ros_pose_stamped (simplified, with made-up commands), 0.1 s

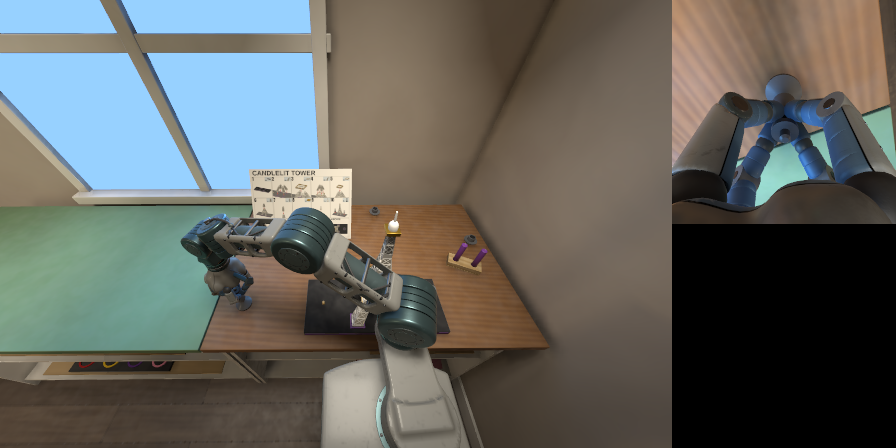R 376 484 84, 0 0 -100, -34 94 0, 8, tips 0 -13 157, 14 0 157, 0 14 157, -13 0 157. Base. Head 0 45. Camera 21 163 754, 71 0 -71, 0 -100 0
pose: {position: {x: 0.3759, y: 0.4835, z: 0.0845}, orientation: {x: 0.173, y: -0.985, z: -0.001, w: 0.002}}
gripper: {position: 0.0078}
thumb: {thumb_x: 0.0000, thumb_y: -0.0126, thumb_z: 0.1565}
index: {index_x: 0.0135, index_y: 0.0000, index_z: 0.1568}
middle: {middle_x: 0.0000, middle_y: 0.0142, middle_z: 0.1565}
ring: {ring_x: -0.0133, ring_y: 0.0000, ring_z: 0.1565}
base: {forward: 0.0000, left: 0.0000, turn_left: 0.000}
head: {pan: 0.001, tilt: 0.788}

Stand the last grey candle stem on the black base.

pose: {position: {x: 0.3760, y: 0.4838, z: 0.0946}, orientation: {x: 0.173, y: -0.985, z: -0.002, w: 0.002}}
gripper: {position: 0.0000}
thumb: {thumb_x: 0.0000, thumb_y: 0.0144, thumb_z: 0.1375}
index: {index_x: -0.0260, index_y: 0.0000, index_z: 0.1242}
middle: {middle_x: 0.0000, middle_y: -0.0243, middle_z: 0.1250}
ring: {ring_x: 0.0252, ring_y: 0.0000, ring_z: 0.1250}
base: {forward: 0.0001, left: 0.0000, turn_left: 0.000}
